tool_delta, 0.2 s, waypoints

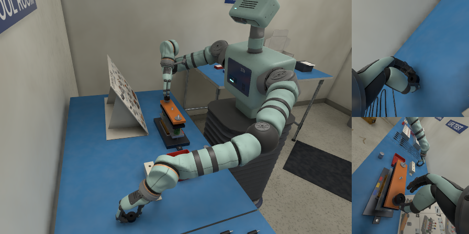R -9 435 911, -1 100 0, -9 0 -100, 39, tips 13 13 104, 20 65 105, 6 66 106. L -90 605 381, 0 100 0, 94 0 34, 22, tips 13 -21 104, 20 -56 105, 5 -56 105. Base. Camera 619, 4 53 85, 100 -7 0

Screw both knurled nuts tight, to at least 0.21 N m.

R500500500500500500501t500499501i500500500m500500500 L500500500500500500485t501486497i499507498m500507497 B500500500
